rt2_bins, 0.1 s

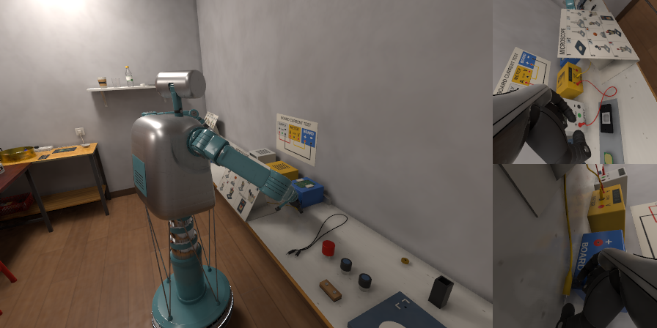R 525 -342 14, 48 -33 -81, 59 81 2, 28, tips 16 18 107, 16 77 107, 7 44 74. L 458 401 254, 32 10 -94, -29 96 0, 9, tips 18 -30 106, 18 -64 108, 6 -44 74. Base. Camera -366 -1021 698, 58 73 -36, 78 -63 -4

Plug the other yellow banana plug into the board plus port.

0 128 127 125 128 128 128 181 128 128 128 128 128 128 128 128 128 128 128 128 128 128 128 232 128 128 128 128 128 128 128 128 128 128 128 128
